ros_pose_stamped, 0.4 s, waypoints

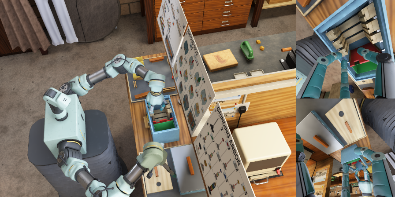R 483 -322 230, 14 34 -93, -50 84 23, 101, tips 0 -109 130, 29 16 146, -29 17 147. L 513 9 153, -12 -2 -99, 99 3 -12, 34, tips 0 42 146, 13 -12 149, -11 -11 149. Base. Camera 414 -936 1527, 5 60 -80, 98 -16 -7
right_pose: {position: {x: 0.4828, y: -0.3216, z: 0.2300}, orientation: {x: -0.243, y: 0.952, z: 0.151, w: 0.110}}
right_gripper: {position: 0.1013}
right_thumb: {thumb_x: 0.0000, thumb_y: -0.1094, thumb_z: 0.1301}
right_index: {index_x: 0.0290, index_y: 0.0164, index_z: 0.1463}
right_middle: {middle_x: -0.0287, middle_y: 0.0166, middle_z: 0.1468}
left_pose: {position: {x: 0.5130, y: 0.0092, z: 0.1525}, orientation: {x: -0.696, y: -0.715, z: 0.052, w: 0.037}}
left_gripper: {position: 0.0344}
left_thumb: {thumb_x: 0.0000, thumb_y: 0.0421, thumb_z: 0.1462}
left_index: {index_x: 0.0131, index_y: -0.0116, index_z: 0.1490}
left_middle: {middle_x: -0.0115, middle_y: -0.0111, middle_z: 0.1487}
base: {forward: 0.0000, left: 0.0000, turn_left: 0.000}

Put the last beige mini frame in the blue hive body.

right_pose: {position: {x: 0.4843, y: -0.3217, z: 0.2291}, orientation: {x: -0.243, y: 0.952, z: 0.151, w: 0.109}}
right_gripper: {position: 0.1017}
right_thumb: {thumb_x: 0.0000, thumb_y: -0.1099, thumb_z: 0.1305}
right_index: {index_x: 0.0291, index_y: 0.0166, index_z: 0.1463}
right_middle: {middle_x: -0.0282, middle_y: 0.0164, middle_z: 0.1466}
left_pose: {position: {x: 0.5102, y: 0.0088, z: 0.1608}, orientation: {x: -0.695, y: -0.716, z: 0.052, w: 0.038}}
left_gripper: {position: 0.0257}
left_thumb: {thumb_x: 0.0000, thumb_y: 0.0419, thumb_z: 0.1462}
left_index: {index_x: 0.0089, index_y: -0.0049, index_z: 0.1469}
left_middle: {middle_x: -0.0089, middle_y: -0.0044, middle_z: 0.1464}
